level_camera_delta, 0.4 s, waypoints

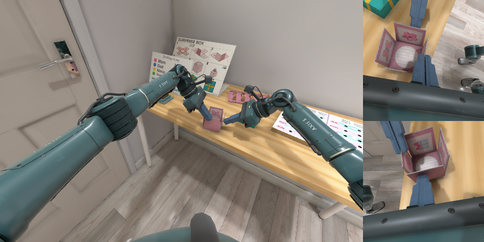R 191 397 477, -68 67 30, 40 -1 92, 0. L 112 379 480, 61 76 -23, -38 3 -92, 0. Base. Camera 453, 0 64 77, 100 0 0

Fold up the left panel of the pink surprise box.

R474518518500500500501 L500501500500500500499 B500500500
